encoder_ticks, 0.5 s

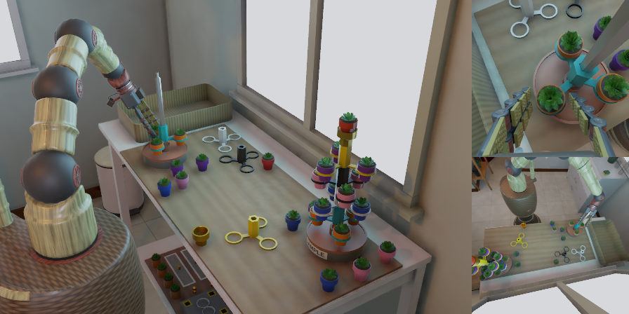R joints -39 45 19 63 -32 56 105, 684 379 120, 29 -33 -90, -74 -67 1, 63. Torso joints 237. Base. Camera -475 -963 992, 68 54 -50, 62 -79 -2
1601,2559,2264,2761,1688,2690,3248,63,237,0,0,2048

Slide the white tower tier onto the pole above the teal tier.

1634,2587,2208,2688,1705,2744,3131,63,237,0,0,2048
